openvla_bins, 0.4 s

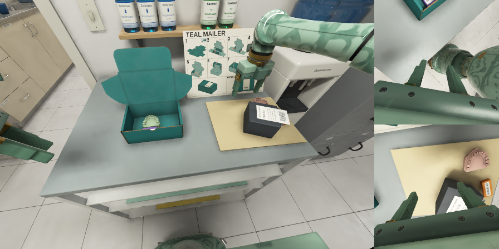R 234 -133 538, 0 65 76, 97 -19 16, 86. L -308 56 288, 42 53 74, 68 35 -64, 44. Base. Head -8 50. Camera 454, 0 -64 -77

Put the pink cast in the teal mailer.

204 102 154 128 126 124 214 128 128 128 128 128 128 103 128 128 128 128 128
